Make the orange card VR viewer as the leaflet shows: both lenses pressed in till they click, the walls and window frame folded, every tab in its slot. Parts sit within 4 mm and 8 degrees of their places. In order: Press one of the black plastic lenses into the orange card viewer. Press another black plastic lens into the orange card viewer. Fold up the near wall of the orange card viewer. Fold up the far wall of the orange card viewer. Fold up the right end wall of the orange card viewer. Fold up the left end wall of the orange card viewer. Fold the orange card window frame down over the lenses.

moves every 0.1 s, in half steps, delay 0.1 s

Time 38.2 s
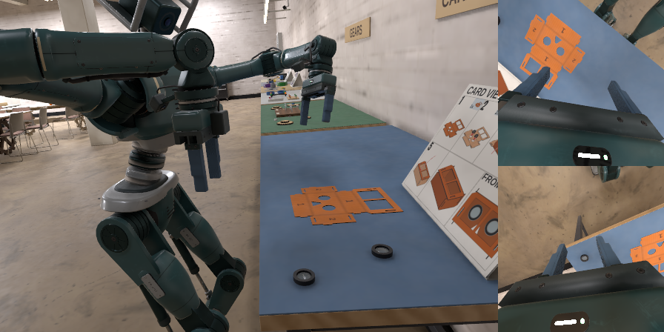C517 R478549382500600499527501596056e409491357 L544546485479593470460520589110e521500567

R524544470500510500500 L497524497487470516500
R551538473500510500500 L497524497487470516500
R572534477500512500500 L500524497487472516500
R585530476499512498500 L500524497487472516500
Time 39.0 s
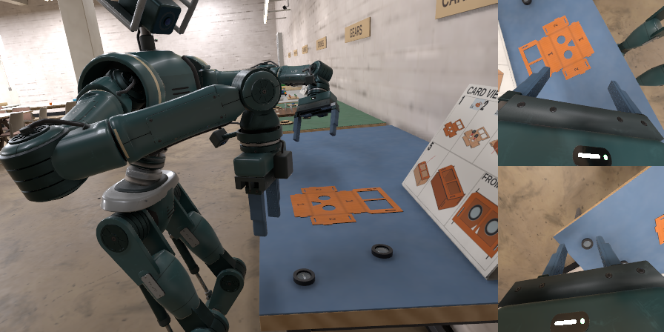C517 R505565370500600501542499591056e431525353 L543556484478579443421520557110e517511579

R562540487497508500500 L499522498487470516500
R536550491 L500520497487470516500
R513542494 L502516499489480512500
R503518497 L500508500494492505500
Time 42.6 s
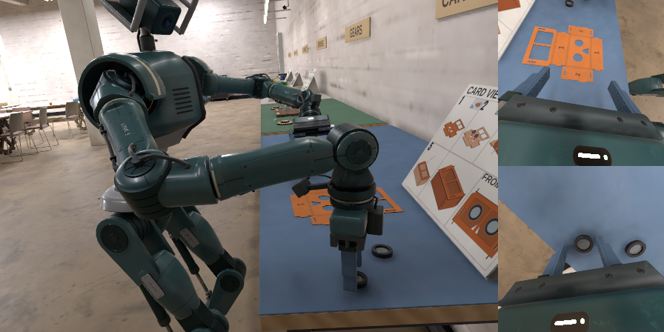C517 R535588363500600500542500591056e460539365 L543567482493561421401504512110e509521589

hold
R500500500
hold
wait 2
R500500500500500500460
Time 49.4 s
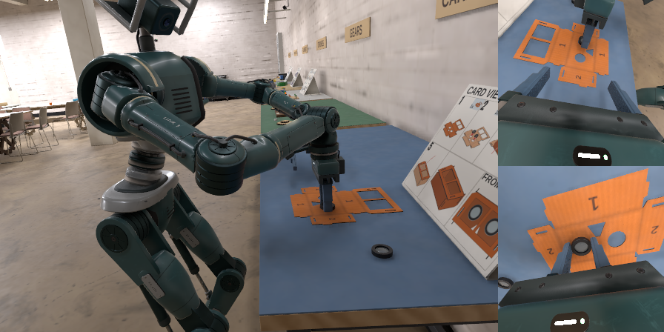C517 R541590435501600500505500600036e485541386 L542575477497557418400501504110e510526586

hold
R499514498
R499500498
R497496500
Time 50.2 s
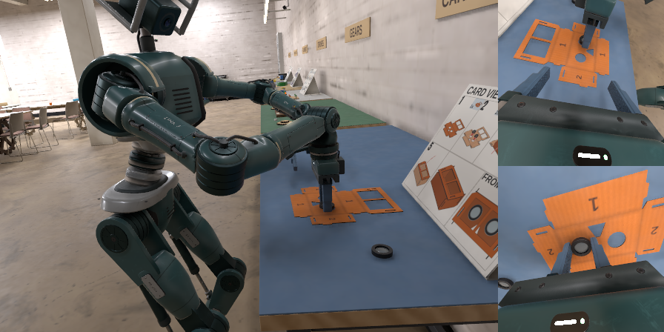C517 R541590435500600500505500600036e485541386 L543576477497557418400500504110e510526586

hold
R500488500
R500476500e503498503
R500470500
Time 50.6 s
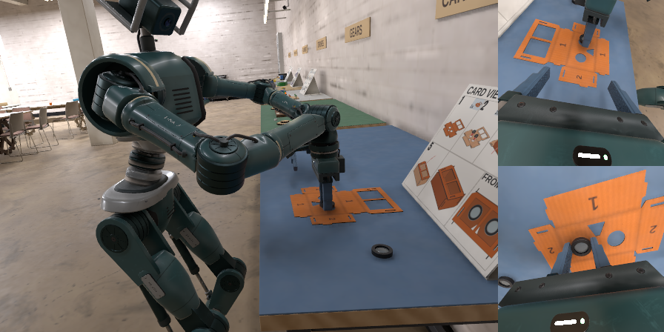C517 R541588435501600500505500600036e485540386 L543576477497557418400500504110e510526586

R498474501
R500484500
hold
hold
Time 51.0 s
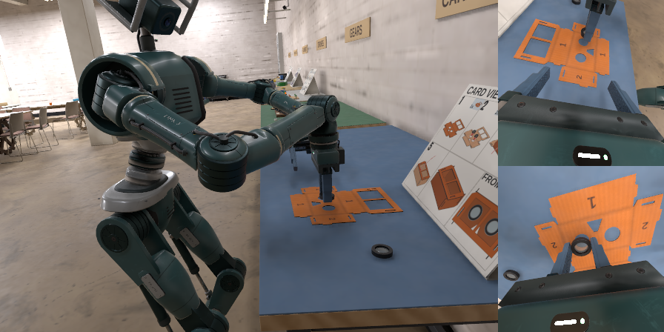C517 R541584435500600500505500600036e486539386 L543576477497557418400500503110e510526586

hold
R500512500
R500522500
R500524500
R500520500
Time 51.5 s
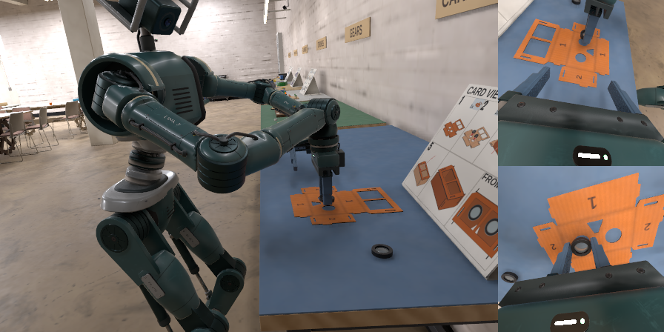C517 R541586435500600500505500600036e486540386 L543576477497557418400500504110e510526586

R500514500
R500512500
R500518500
R500526500
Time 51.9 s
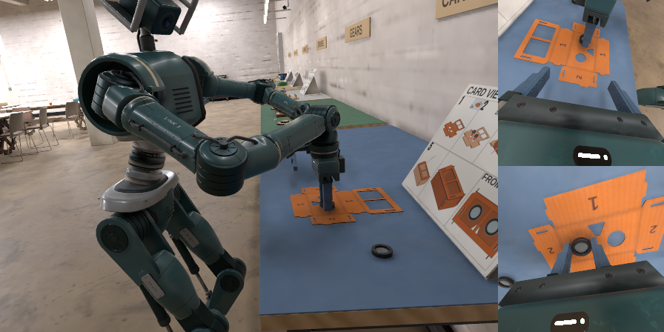C517 R541589435500600500505500600036e485541386 L543576477497557418400500504110e510526586

R500528500
R500536500
R500538500
R500534500
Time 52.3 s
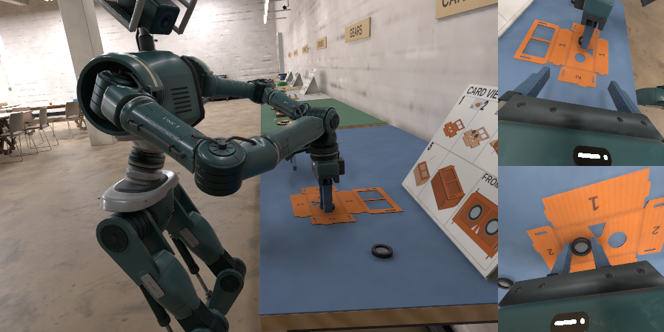C517 R541590435501600500506500600036e485542387 L542575477498557418400501504110e510526586

R500518500
R500502500
R500498500
R500498500
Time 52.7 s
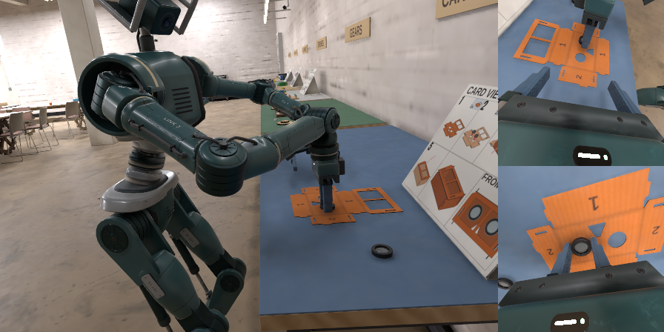C517 R541590435501600500505500600036e485541386 L543576477497557418400500503110e510526586

hold
hold
R500496500
R502492499
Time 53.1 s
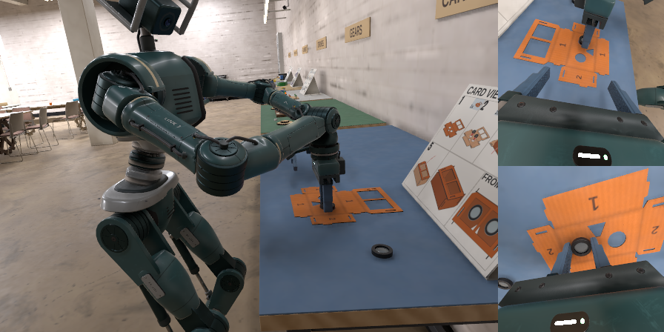C517 R541590435500600500505500600036e485541386 L543576477497557418400500504110e510526586

R504492499
R506498501
R504504502
R500508500
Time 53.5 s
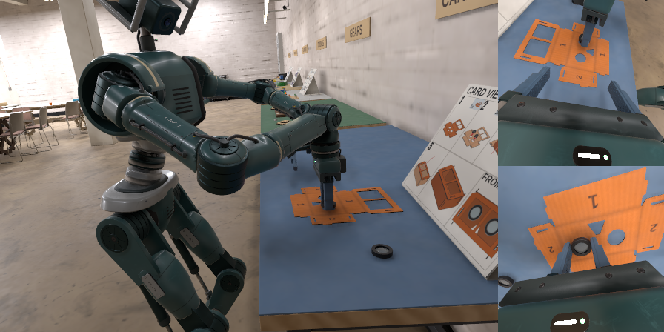C517 R542589435500600500505500600036e486541387 L543576477497557418400500503110e510526586

R499514498
R500518500
R500522500
R500526500
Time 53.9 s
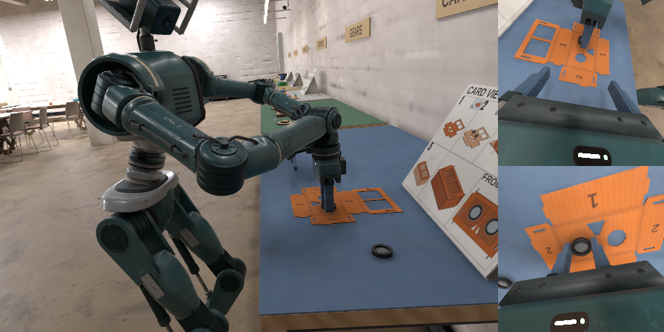C517 R542590435501600500505500600036e485541387 L543575477497557418400500504110e510526586

R500528500
R500526500
R500514500
R500502500
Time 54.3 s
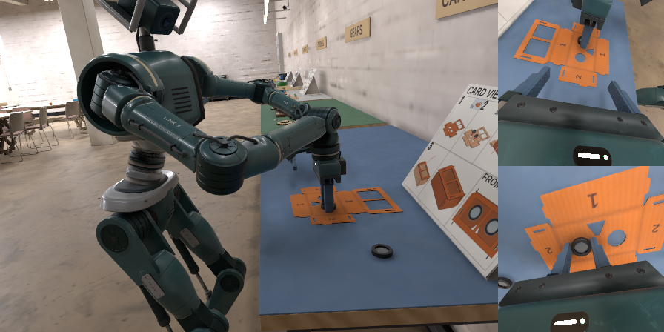C517 R542590435501600500505500600036e485541387 L542575477497557418400501503110e510526586

R500500500
hold
hold
hold
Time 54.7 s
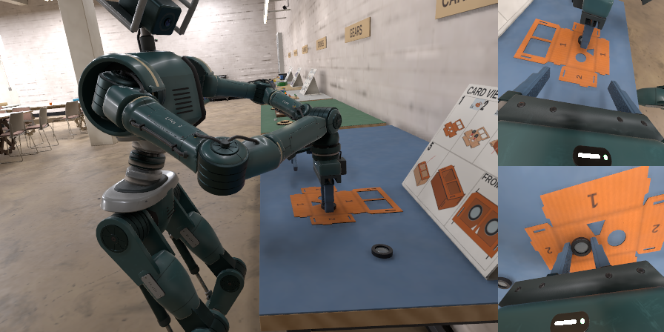C517 R542590436500600500505500600036e486541387 L543576477497557418400500504110e510526586

R500500500500500500521
hold
hold
hold
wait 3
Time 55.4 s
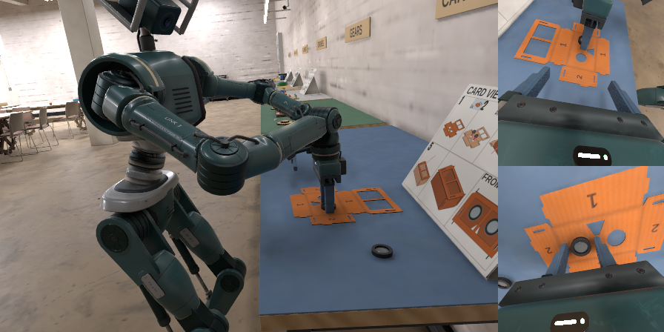C517 R542590436500600500505500600048e485541387 L543576477497557418400500503110e510526586

hold
R500494500
R500464497
R502436490
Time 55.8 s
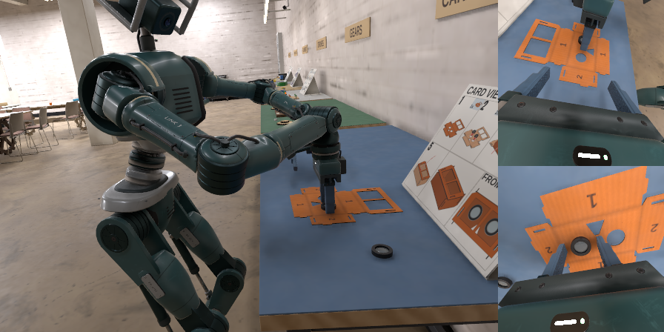C517 R542589436500600500505500600057e486541387 L543576477497557418400500503110e510526586

R509442467500502500500
R515464440498506501500e491484479
R522484417500508500500
R526496406500508500500
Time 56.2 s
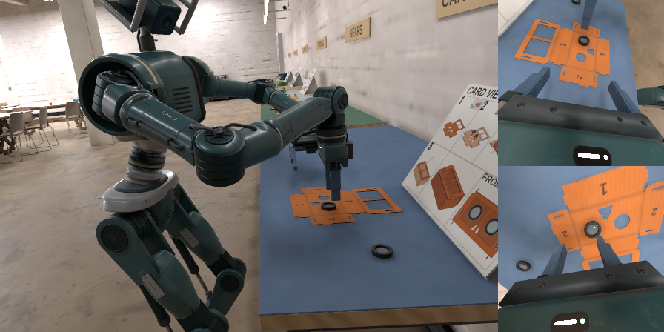C517 R544578426500600500508500600057e485536383 L543576477497557418400500504110e510526586

R529500400500510500500
R529500400500510500500
R528500399500508500500
R528498399500508500500
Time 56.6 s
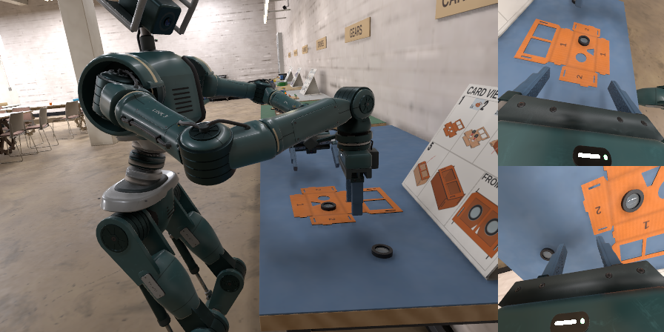C517 R550578404500600500515500599057e482533377 L543576477497557418400500503110e510526586

R528498399499510498500
R527500407499508498500
R517500442
hold
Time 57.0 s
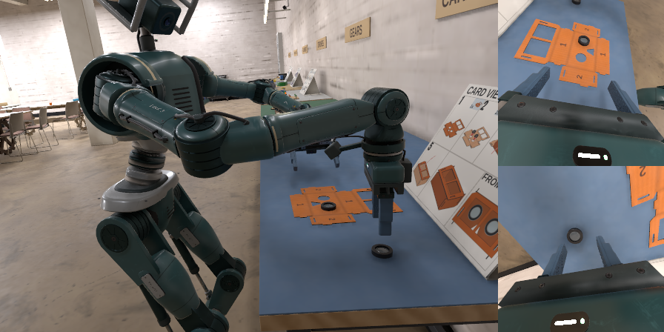C517 R555578383500600501521499598057e481529375 L543576477497557418400500503110e510526586

hold
hold
R500500500500502500500
hold
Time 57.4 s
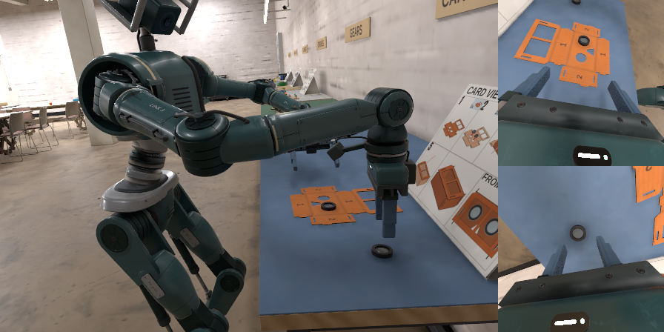C517 R556578383501600500521500598057e481528375 L543576477497557418400500504110e510526586

R496516498
R491544495
R489558493
R495550497
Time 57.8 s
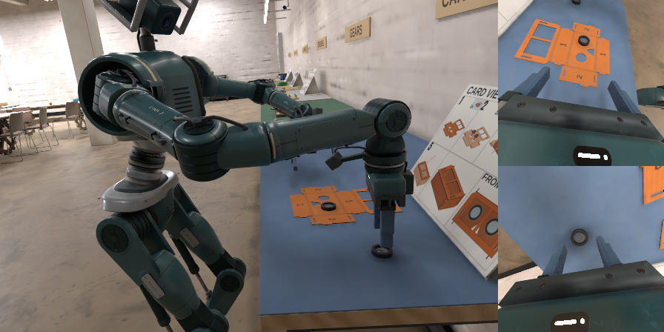C517 R555582382500600500522500598057e480530375 L543576477497557418400500504110e510526586

R499532498
hold
hold
R500500500
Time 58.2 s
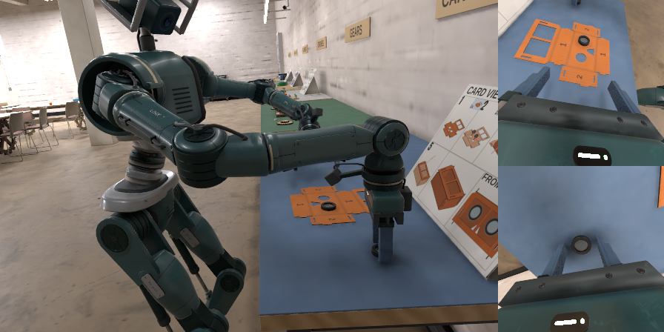C517 R554589382500600500522500598057e479533375 L543576477497557418400500504110e510526586

hold
R500500500500500500460
R500500500500500500460
R500500500500500500460
R500500500500500500460
R500500500500500500463
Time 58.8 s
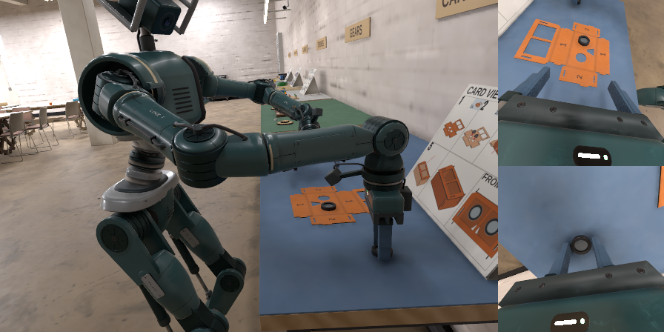C517 R554589382500600500522500598037e479533375 L543576477497557418400500504110e510526586

hold
R498484501
R498456504
R495450525500498500500
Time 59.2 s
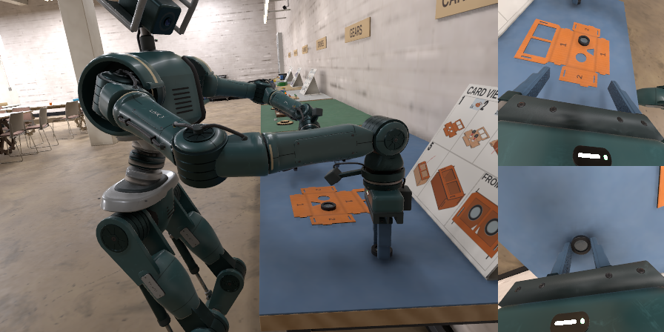C517 R554588382500600500521500598035e479532375 L543576477497557418400500504110e510526586

R489466559500496500500e501502502
R485486585498494501500
R482496601498492501500
R482500606501492502500
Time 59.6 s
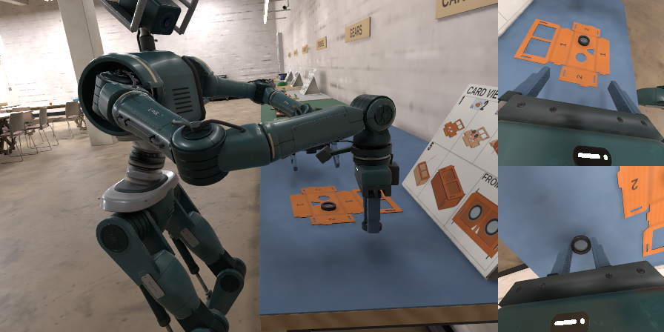C517 R552581393501600500519500598035e480532375 L543576477497557418400500504110e510526586

R482502609501494502500
R483502608501494502500
R483502608500492500500
R482502606500492500500
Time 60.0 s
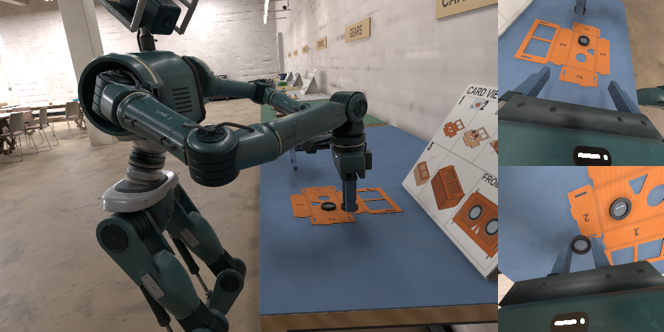C517 R548581417500600500514500599035e484534381 L543576477497557418400500504110e510526586

R480502608500492500500e527520548
R483500608503494500500
R483500608503494500500
R487500581500494500500
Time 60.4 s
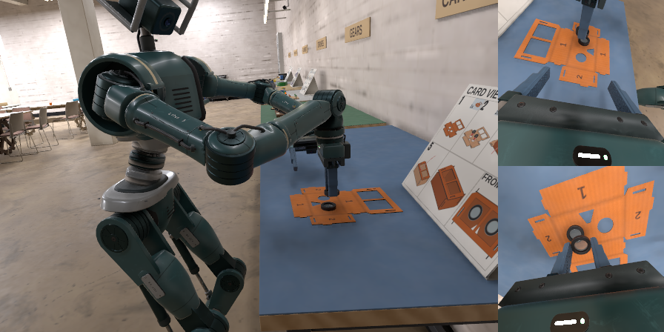C517 R545581441500600500508500600035e490538391 L543576477497557418400500504110e510526586

R492500538
hold
R502500499
hold
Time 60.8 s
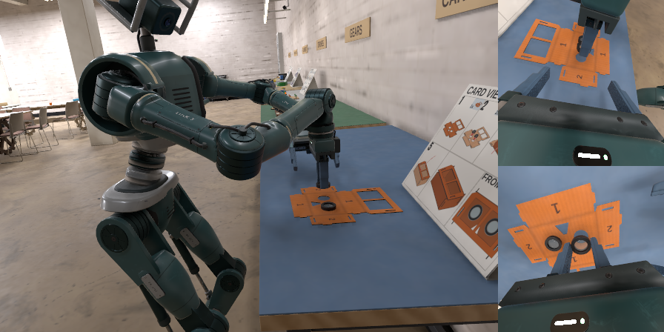C517 R543581451500600500506500600035e493538397 L543576477497557418400500504110e510526586

hold
hold
R500520500 L499516498486500502500
R498538501 L499530498471500503500
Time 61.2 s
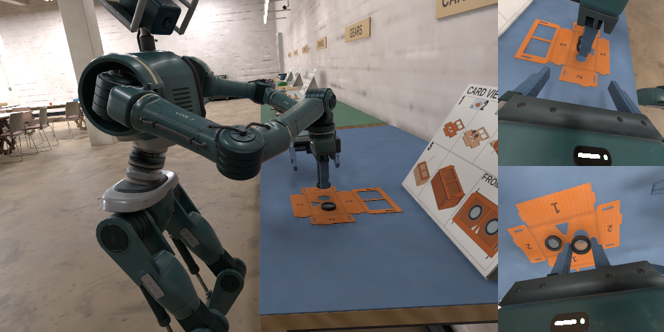C517 R543581451500600500506500600035e493538397 L543576477497557418400500504110e510526586

R498536501 L498538501466500503500
R498522501 L498532501466500500500
R499514498 L498520501479500499500
R500512500
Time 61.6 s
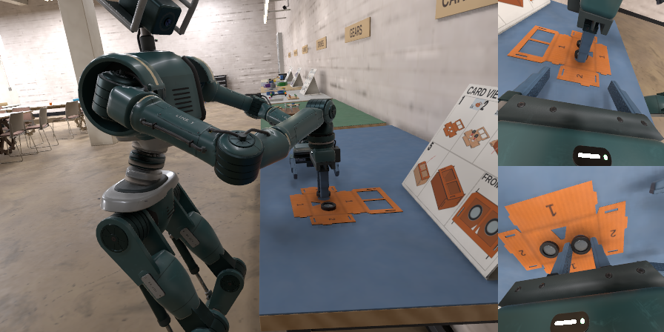C517 R543588452500600500506500600035e492541397 L542583477496537407400500504110e503543587

R500514500 L500500500
R500514500
R500520500
R500524500
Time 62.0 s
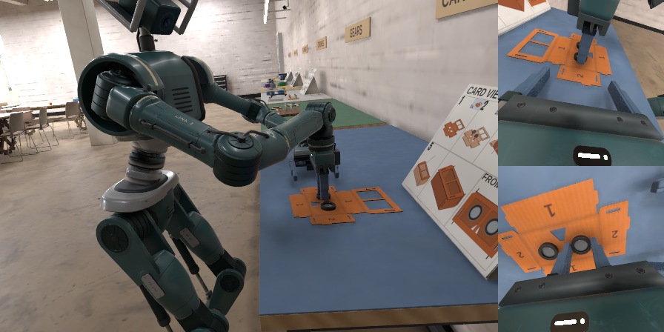C517 R543589452501600500506500600035e492542397 L542583477496534406400500504110e502545587

hold
hold
R500512500
R500502500
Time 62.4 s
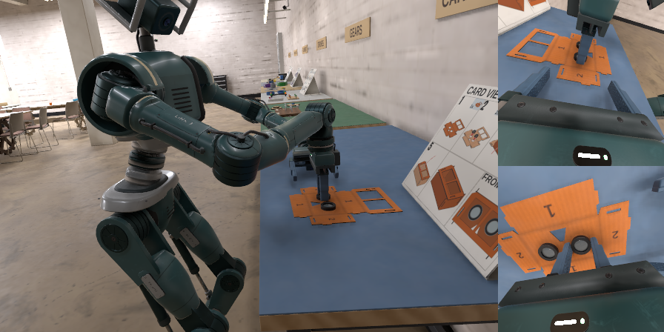C517 R543590451501600500506500600036e492542397 L542583477497535406400500504110e502545587

R500500500
hold
hold
R500482497513500500500
R500464497523500499500
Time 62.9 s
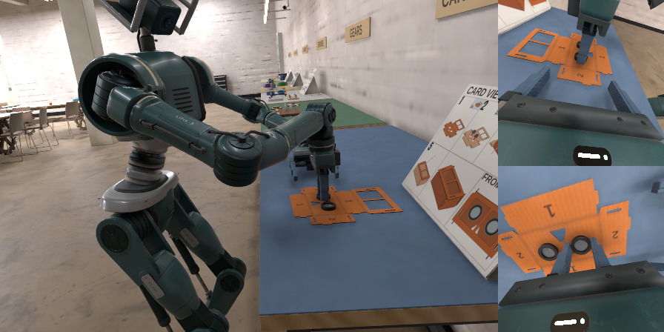C517 R543590451500600500506500600036e492542397 L542583477496535406400500504110e502545587

R499456493530498498500e477506467 L499498496
R498454491536498499500 L498496486
R500454487538500499500 L498488457
R500454484538500499500 L498478432
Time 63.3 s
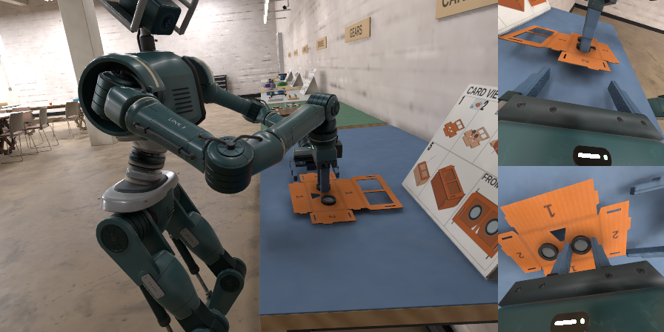C517 R543581450501598521505479598036e487542390 L542583476497535406400500504110e502545586

R499458480536500499500 L497464419
R499462480533500499500 L494458421e545468454
R498476488523500499500 L496458436e540462461
L498466454e528472469
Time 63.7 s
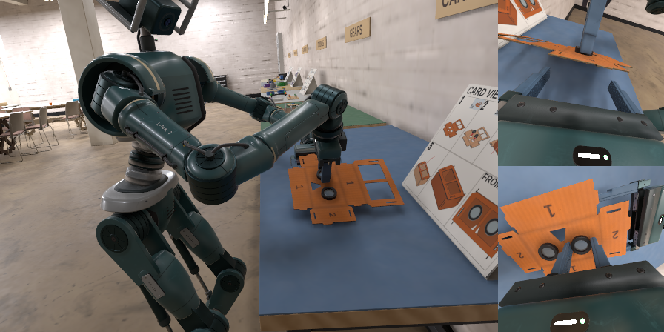C517 R543571446503588547505453588036e481544382 L542576459496534406400500504110e511541576

R500500500 L498482476e513486484
Le503496495
L500500500
hold
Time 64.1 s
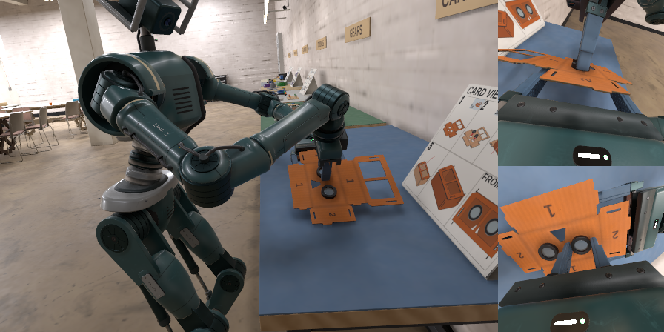C517 R542570446503586550505450586036e479544382 L541571453496534406400500504110e515537572

R500500500500500500515
hold
hold
hold
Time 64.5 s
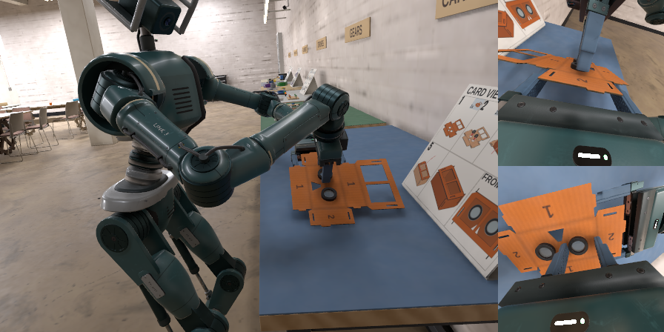C517 R542570446503586550505450586051e479544382 L541571453496534406400500504110e514538572

R500506503 L500504500
R502528512504500499500 L499524506497498500500
R501550520510500499500 L501540510493498501500
R501552520504500499500 L502532509
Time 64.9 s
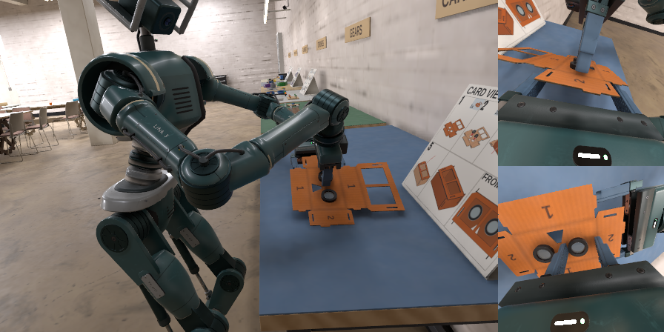C517 R543574447503585552505448585051e479545382 L541575454497533406400500503110e513540572

R500542516496500501500 L501510502497500500500
R499540514488498502500
R499550514481498503500 L498490494
R499566514474500503500 L499496496
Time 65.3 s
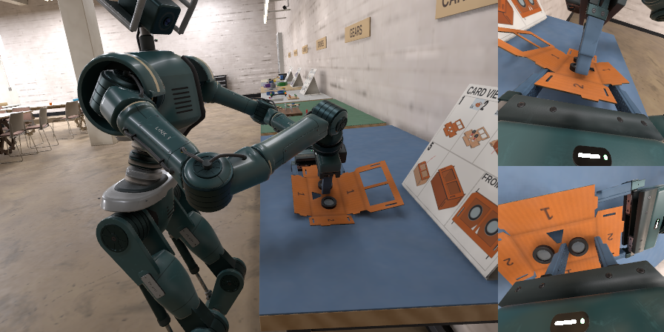C517 R543580449503588548504452588049e479547384 L541580456498533406400499502110e511545573

R499576514469500503500 L499504498499502498500
R498566510467500498500 L500512500510502497500
R499528506469502494500 L501526504526500497500
R500524503471502493500 L505532506533500499500
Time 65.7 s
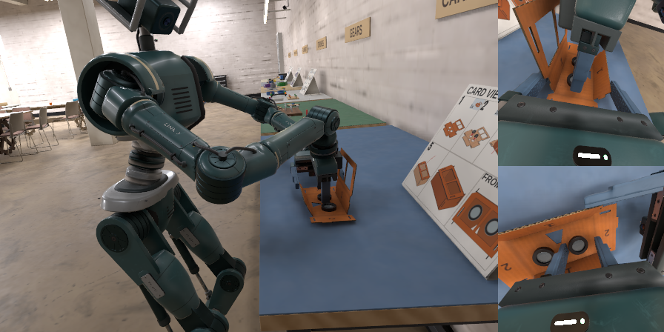C517 R543588451505597524504476597050e484546389 L541582456497538408400500503110e511544573

R500520503474502491500 L505530506531500500500
R498516501480502485500 L504526505524498498500
R498512501486502486500e498510504 L504516502517500499500
R498510501494500492500 L503508500
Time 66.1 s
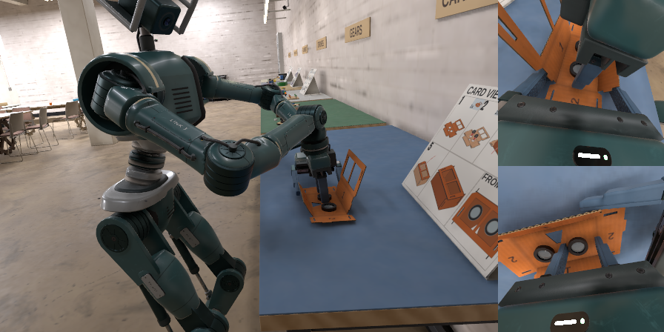C517 R543590452514599504505495600051e488544393 L541588458498555417400500503110e518531569

R498508501500500497500 L502502499503500500500
hold
hold
hold
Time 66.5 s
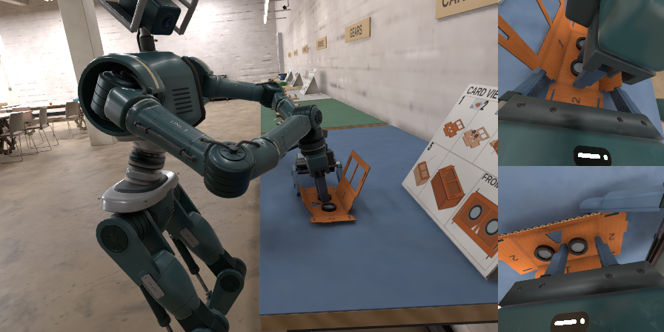C517 R543590452516599502505497600051e488545393 L541588458497557418400500503110e519528568

hold
L500500500500500500490
L500500500500500500490
L500500500500500500490
L502502499500500500490
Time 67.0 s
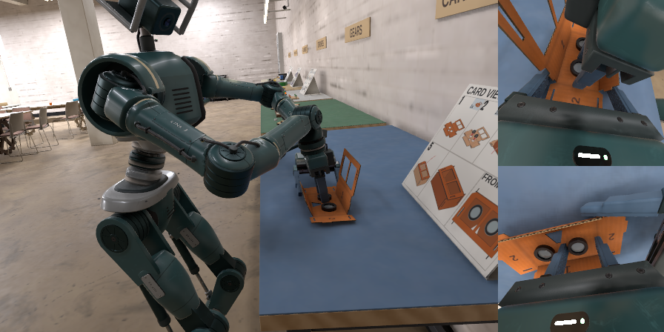C517 R543590452516599502505497600051e488545393 L541588458497557418400500503097e519528568

L502502499500500500490
L500502500501500502490
L500500500501500502490
hold
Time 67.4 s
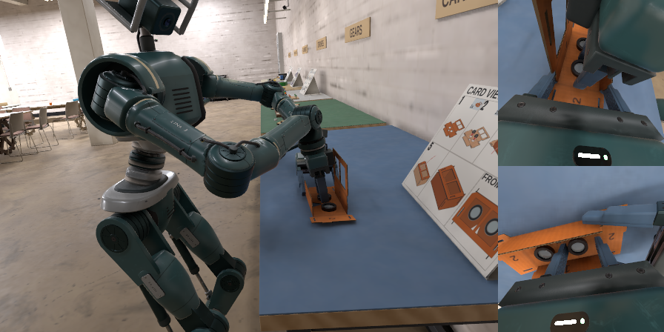C517 R543590452516599502505497600051e488545393 L542588458498558418400500503082e519528568

hold
hold
R495492494 L499502498500500500496
R490462482
R488448458500500503500
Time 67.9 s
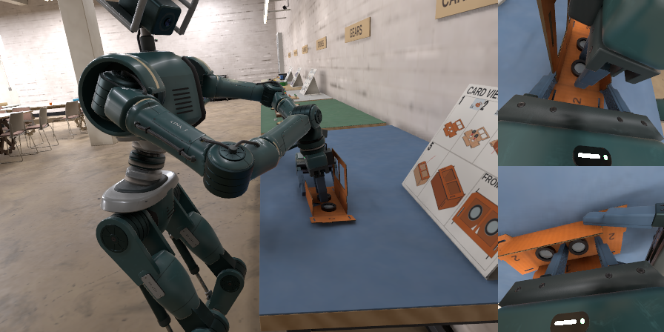C517 R542588451516599503504497600051e487545392 L542588457498558418400500503081e520528568

R487466428498502507500
R487488407496502508500
R488498398495502509500
R489500397496502511500
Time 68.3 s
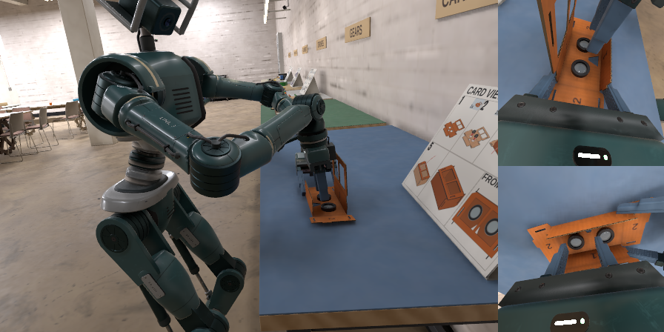C517 R539582434512599501506499600051e483540383 L541588457498558418400500503081e520528568

R489502397496500511500e460490458
R488502398496500511500
R486502399496502511500
R491512417496502508500
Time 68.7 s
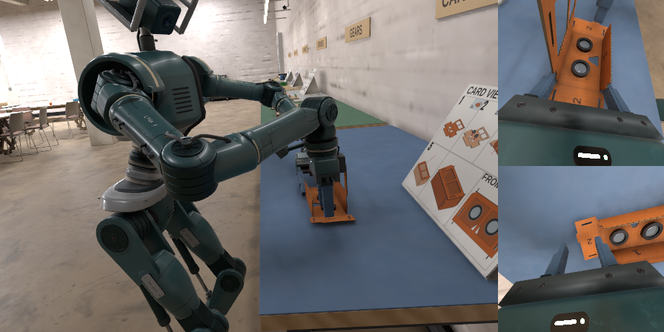C517 R536582412503600498506502600051e474537373 L541588457498558418400500503081e520528568

R496528451
R499530480498500501500
R501516494
hold
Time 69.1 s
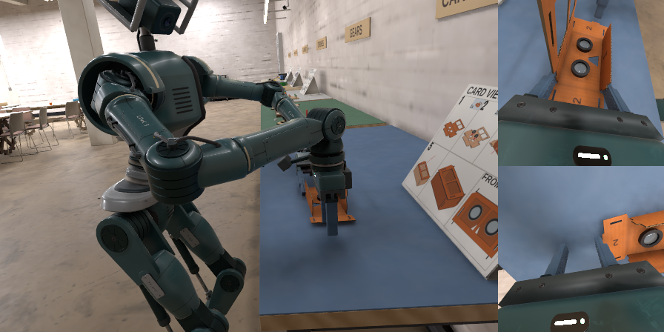C517 R535587402500600497507503600051e470536369 L541588457498558418400500503081e519528568

hold
hold
R503512503
R504522507500498500500
R502516512
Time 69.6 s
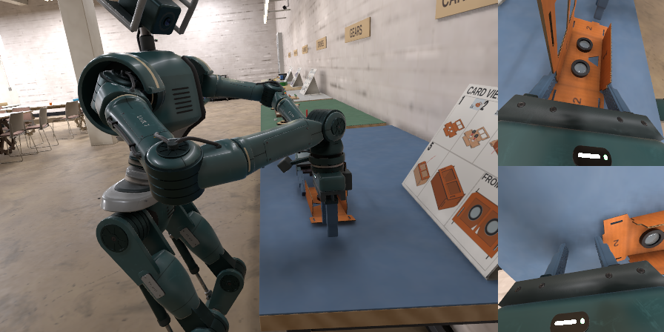C517 R535587403500600497507503600051e470537369 L541588457498558418400500503081e520528568

R502502514
R502488514
R502478514
R501474517
